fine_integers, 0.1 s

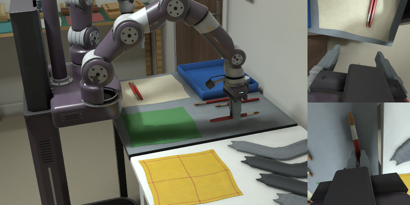R 522 -259 46, 5 0 -100, 1 -100 0, 12. L 282 336 145, 0 -26 -97, -100 0 0, 94. Base. Camera -84 -1514 766, 22 87 -43, 96 -26 -5
52233,-25912,4645,-31373,-175,-806,1157,28214,33613,14467,20852,-20803,2715,9400,0,0,0

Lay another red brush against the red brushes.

50991,-24016,6762,-31322,-1406,-789,928,28212,33622,14465,20852,-20802,2728,9400,-16,1,0
